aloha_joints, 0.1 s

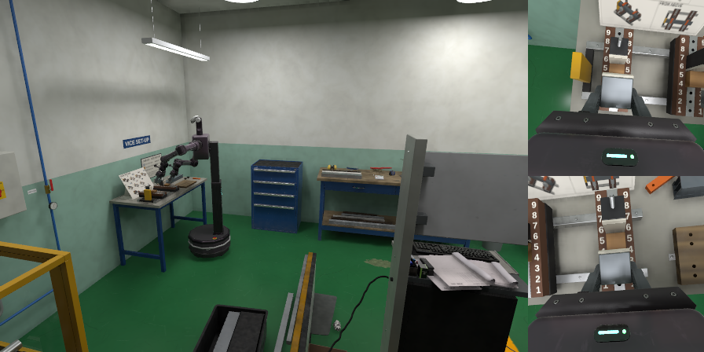R joints 18 5 -53 99 -55 -102 -53, 405 32 162, 44 -16 -88, -35 -94 0, 48. L joints 94 72 -118 115 -39 -17 -76, 494 275 217, 44 -16 -88, -34 -94 0, 48. Torso joints 884. Base. Camera -346 3408 1052, -10 -96 -25, -100 10 0
[1.637, 1.263, -2.068, 2.002, -0.683, -0.303, -1.331, 0.43, 0.306, 0.092, -0.930, 1.722, -0.968, -1.772, -0.922, 0.43, 0.884, 0.000, 0.000, 0.000]

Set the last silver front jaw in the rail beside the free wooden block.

[1.566, 1.230, -2.087, 1.958, -0.590, -0.324, -1.366, 0.34, 0.325, 0.112, -0.961, 1.706, -0.964, -1.743, -0.892, 0.34, 0.885, 0.000, 0.000, 0.000]
